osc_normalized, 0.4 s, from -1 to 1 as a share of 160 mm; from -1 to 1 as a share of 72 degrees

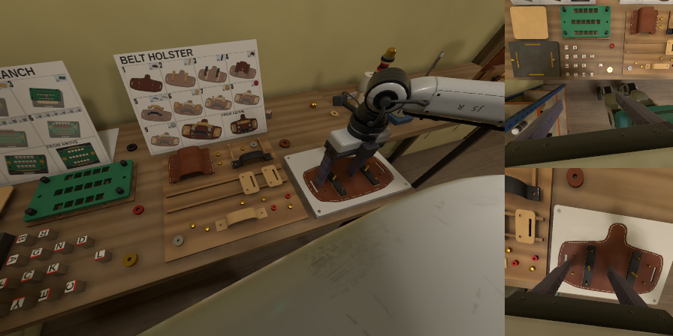R 318 -381 39, 0 0 -100, -13 -99 0, 92. L 300 309 314, 0 0 -100, 0 -100 0, 128. Base. Head -25 52. Camera 138 -32 474, 56 -26 -79, -43 -90 0

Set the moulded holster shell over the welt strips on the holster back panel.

[0.139, 0.219, 0.245, 0.000, 0.000, 0.000, -0.43, 0.000, 0.000, 0.000, 0.000, 0.000, 0.000, -1.00, 0.000, 0.000, 0.000, 0.000, 0.000]
